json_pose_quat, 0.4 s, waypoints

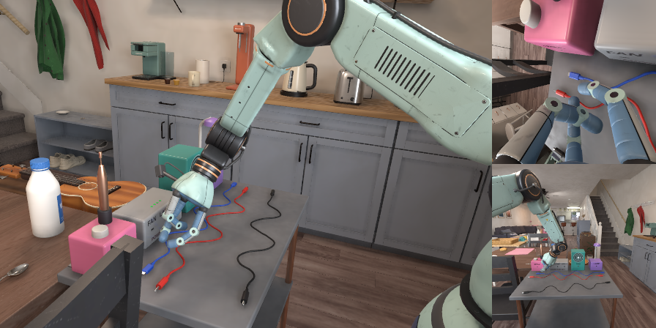R 530 -170 61, 33 55 -77, -38 -66 -64, 24, tips 0 28 102, 13 8 147, -13 8 147. Base. Camera 242 441 471, 19 -92 -34, -97 -23 6
{"arm": {"position": [0.530, -0.170, 0.061], "rotation": [0.329, -0.907, 0.246, -0.094], "gripper": 0.024, "thumb": [0.000, 0.028, 0.102], "index": [0.013, 0.008, 0.147], "middle": [-0.013, 0.008, 0.147]}, "base": [0.000, 0.000, 0.000]}

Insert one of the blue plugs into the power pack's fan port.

{"arm": {"position": [0.554, -0.148, 0.017], "rotation": [0.345, -0.900, 0.249, -0.096], "index": [0.014, 0.008, 0.147], "middle": [-0.014, 0.008, 0.147]}}
